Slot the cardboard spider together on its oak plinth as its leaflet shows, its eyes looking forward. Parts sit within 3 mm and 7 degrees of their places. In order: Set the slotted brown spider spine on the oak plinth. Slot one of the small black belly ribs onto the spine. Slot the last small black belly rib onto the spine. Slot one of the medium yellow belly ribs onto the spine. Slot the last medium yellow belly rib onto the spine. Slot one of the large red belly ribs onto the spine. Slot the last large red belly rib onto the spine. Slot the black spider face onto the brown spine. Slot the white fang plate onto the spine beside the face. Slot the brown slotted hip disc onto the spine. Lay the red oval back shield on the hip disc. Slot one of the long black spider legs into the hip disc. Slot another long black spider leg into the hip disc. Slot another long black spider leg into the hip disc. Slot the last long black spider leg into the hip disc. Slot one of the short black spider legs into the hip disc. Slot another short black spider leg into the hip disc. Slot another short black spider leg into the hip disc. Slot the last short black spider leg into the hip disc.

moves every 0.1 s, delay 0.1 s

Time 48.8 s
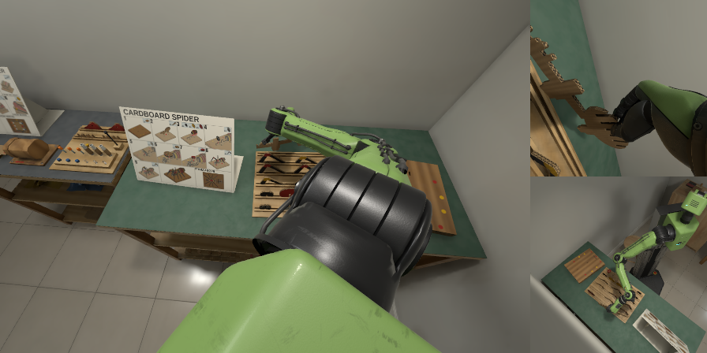C559 R531651400563575518474499597001t515538624i524554626m506554625r490542556e564601322 E448558

R483493512503482499500
R484493512503482499500
R485494511504482499500
R487494511504482500500
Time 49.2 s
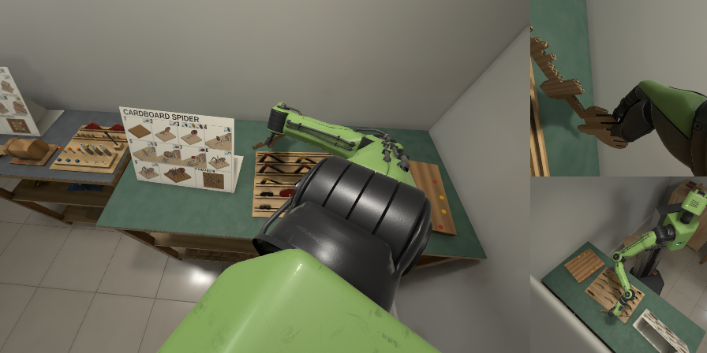C559 R523648407557573537449496586001t515538624i524554626m506554625r490542556e566599323 E448558

R488494510504483500500
R489494509504483500500
R491495508504482500500
R493493508503482500500
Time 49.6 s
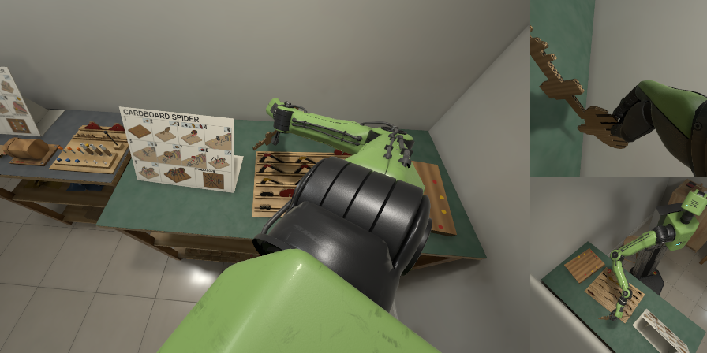C559 R517645412546570555429491570001t515538624i524554626m506554625r490542556e569593324 E448558

R494493508503482501500
R495493508502482501500
R496492507501482500500
R497492506500482500500
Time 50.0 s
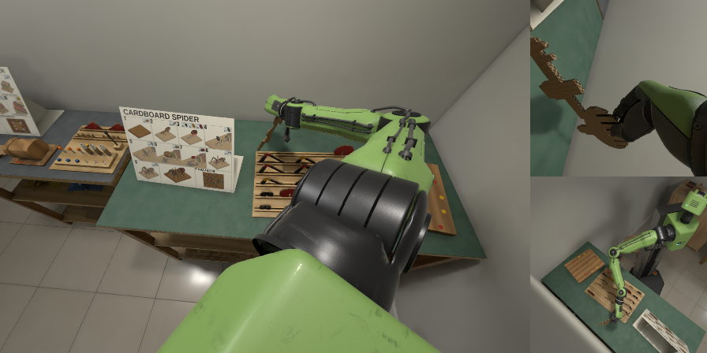C559 R514642416528567568413489547001t515538624i524554626m506554625r490542556e573583327 E448558

R499492505499482500500
R501492505498482499500
R501491504497482499500
R502489503496482499500
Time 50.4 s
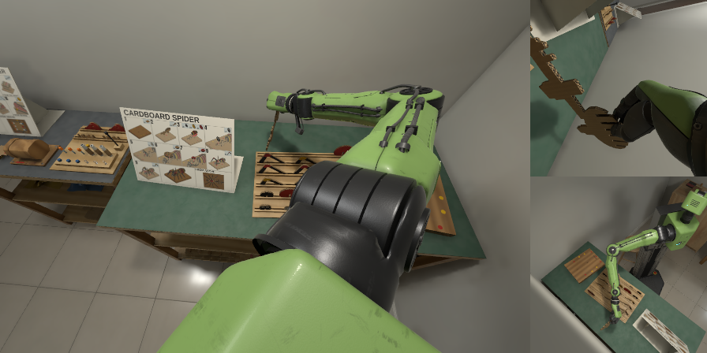C558 R513639419510568573403490522001t515538624i524554626m506554625r490542556e574572331 E448558

R504487503496482498500
R505485502497483498500
R507483502497483498500
R509480502496483498500
